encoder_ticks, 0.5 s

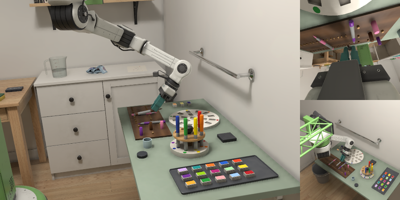R joints -57 73 115 80 -92 -98 -23, 655 112 842, -61 4 -79, -7 -100 0, 11. Torso joints 487. Base. Camera 403 -1222 1334, 16 93 -32, 98 -19 -5
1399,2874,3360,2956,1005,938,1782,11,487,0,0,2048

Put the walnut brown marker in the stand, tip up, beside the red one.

1375,2943,3268,3301,1178,1119,1608,0,488,0,0,2048
